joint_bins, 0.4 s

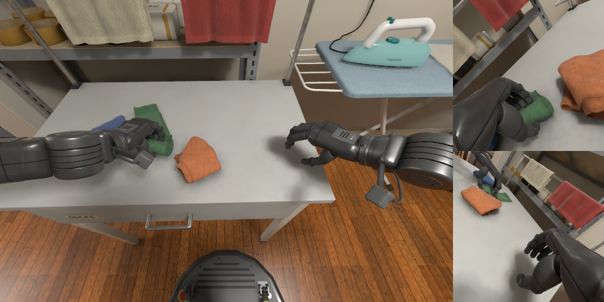R joints 125 84 -126 139 -117 23 -156, 409 -184 878, 28 27 -92, 65 65 39, 40, tips 15 19 125, 21 74 125, 4 75 125, -13 75 122, -27 77 109. L joints 120 65 -124 137 31 -55 82, 459 201 842, 23 -5 -97, -95 22 -23, 36, tips 15 -21 124, 21 -72 125, 4 -72 125, -12 -73 122, -27 -75 109. Torso joints 183. Base. Head 0 46. Camera 152 -1 1254, 57 0 -82, 0 -100 0

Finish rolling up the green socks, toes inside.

128 128 128 128 128 128 128 107 128 128 128 128 128 128 128 128 128 128 128 128 128 128 128 128 126 129 126 129 129 128 59 128 124 128 128 133 128 128 133 128 128 133 128 128 133 128 128 128 128 128 128 128
